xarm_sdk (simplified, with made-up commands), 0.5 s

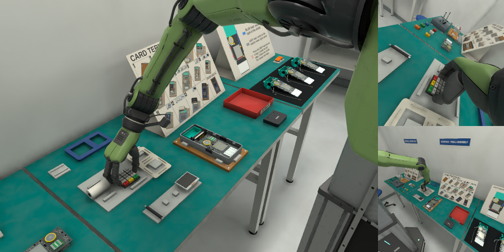R 193 -554 843, 1 -1 -100, 98 18 0, 46, tips 16 15 124, 23 76 125, 6 76 125, -10 43 56. Base. Camera 455 33 1443, -53 -63 -57, -76 65 0
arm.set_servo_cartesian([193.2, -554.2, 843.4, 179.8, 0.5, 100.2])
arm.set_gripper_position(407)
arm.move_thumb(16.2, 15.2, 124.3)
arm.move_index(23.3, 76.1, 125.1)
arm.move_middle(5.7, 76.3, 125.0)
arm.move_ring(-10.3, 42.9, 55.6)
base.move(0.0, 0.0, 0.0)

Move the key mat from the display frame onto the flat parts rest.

arm.set_servo_cartesian([193.4, -554.3, 840.4, 179.8, 0.5, 100.2])
arm.set_gripper_position(275)
arm.move_thumb(17.1, 26.2, 123.2)
arm.move_index(22.9, 71.4, 124.6)
arm.move_middle(6.4, 71.9, 123.9)
arm.move_ring(-10.2, 42.5, 56.0)
base.move(-0.1, 0.0, 0.0)
